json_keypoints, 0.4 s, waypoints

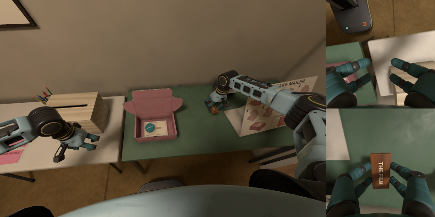R 519 -373 94, 0 0 -100, -10 100 0, 36, tips 19 -26 130, 19 27 131, -19 27 131, -19 -26 131. L 340 297 173, 0 0 -100, 21 98 0, 36, tips 19 26 110, 19 -26 111, -19 -26 110, -19 26 110. Base. Head -8 55. Camera 125 -10 703, 57 -8 -82, -14 -99 0
{"right": {"points": [519.1, -372.1, 214.1, 521.6, -400.6, 94.2, 516.0, -344.6, 94.0], "thumb": [19.0, -25.8, 130.2], "index": [18.6, 26.7, 130.7], "middle": [-18.6, 26.8, 130.5], "ring": [-18.6, -25.9, 130.5]}, "left": {"points": [339.9, 297.3, 292.6, 346.0, 324.5, 172.5, 334.4, 269.5, 172.6], "thumb": [18.6, 26.1, 110.4], "index": [18.6, -26.3, 110.7], "middle": [-18.6, -25.9, 110.3], "ring": [-18.6, 26.2, 110.5]}, "base": [0.0, 0.0, 0.000], "head": [-0.137, 0.960]}

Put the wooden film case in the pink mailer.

{"right": {"points": [426.7, -243.2, 246.3, 427.5, -263.6, 126.2, 426.0, -222.3, 126.3], "thumb": [19.0, -13.7, 127.2], "index": [18.6, 6.0, 124.6], "middle": [-18.6, 7.6, 125.1], "ring": [-18.6, -7.6, 125.2]}, "left": {"points": [339.5, 297.4, 292.6, 345.5, 324.7, 172.6, 333.9, 269.7, 172.7], "thumb": [18.6, 26.2, 110.4], "index": [18.6, -26.0, 110.3], "middle": [-18.6, -25.8, 110.2], "ring": [-18.6, 25.8, 110.4]}, "base": [0.0, 0.1, 0.000], "head": [-0.136, 0.960]}
